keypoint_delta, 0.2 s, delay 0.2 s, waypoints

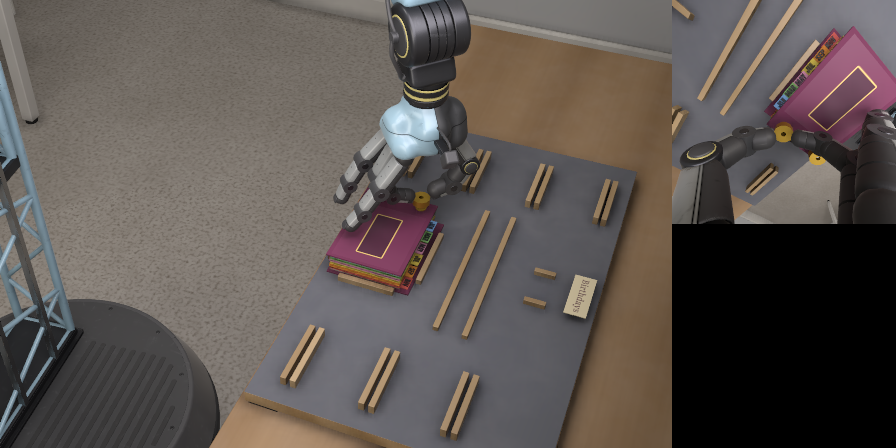R 113 925 1078, 1 100 1, -97 1 -24, 18, tips 0 -22 158, 30 112 167, 0 19 160, -30 110 168. Camera 1002, -1 67 74, 100 1 0

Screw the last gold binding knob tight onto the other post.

R499501502504500478497500524t500499500i500501500m500501500r500500500
